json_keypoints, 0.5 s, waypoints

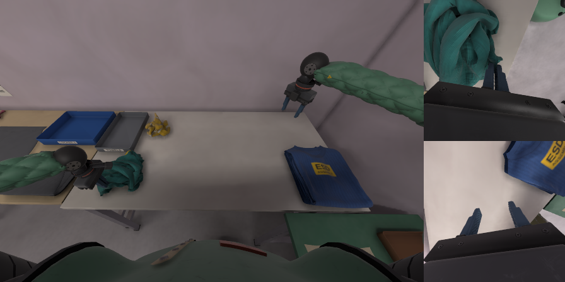R 696 -379 302, 0 0 -100, -83 -56 0, 60. L 410 490 108, 0 0 -100, -100 1 0, 4. Base. Head 0 49. Camera 137 1 724, 66 0 -75, 0 -100 0
{"right": {"points": [695.7, -379.0, 422.5, 729.3, -356.6, 302.6, 663.1, -401.6, 302.4]}, "left": {"points": [410.2, 489.2, 228.5, 398.2, 489.8, 108.4, 422.5, 489.6, 108.5]}, "base": [0.0, 0.0, 0.000], "head": [0.001, 0.849]}

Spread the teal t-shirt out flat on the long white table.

{"right": {"points": [695.6, -379.2, 422.4, 729.2, -356.6, 302.5, 663.0, -401.6, 302.3]}, "left": {"points": [430.6, 458.8, 311.4, 425.6, 459.4, 191.1, 445.6, 459.1, 191.9]}, "base": [0.0, 0.1, 0.000]}
